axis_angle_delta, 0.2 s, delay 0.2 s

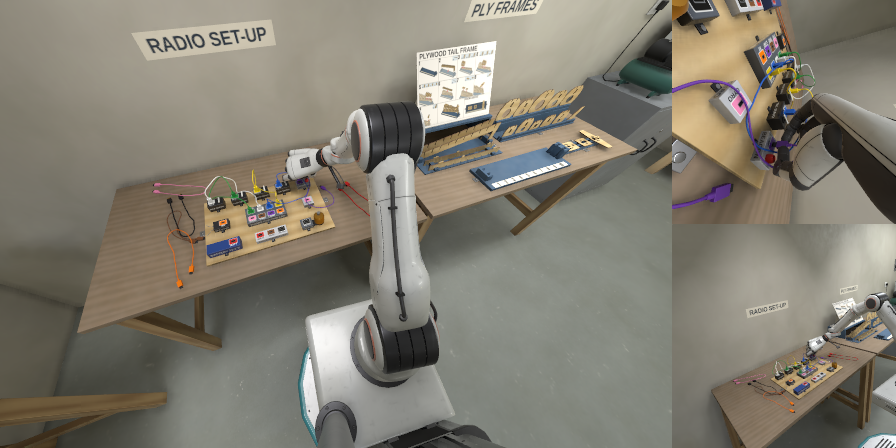R 762 116 46, 61 11 -78, -5 99 10, 0, tips 25 53 153, 27 81 156, 9 64 89, -14 61 80, -31 59 72. Base. Camera 13 138 714, 57 -14 -81, -25 -97 0

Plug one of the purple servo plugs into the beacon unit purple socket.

position: 0.1 0.0 0.2; rotation: 0.21 -0.97 0.15 0.1; thumb: 0.3 2.0 -1.1; index: 0.3 -1.9 -1.1; middle: 0.0 0.0 0.0; ring: 0.0 0.0 0.0; little: 0.1 0.0 0.0
base: 0.0 0.0 0.0
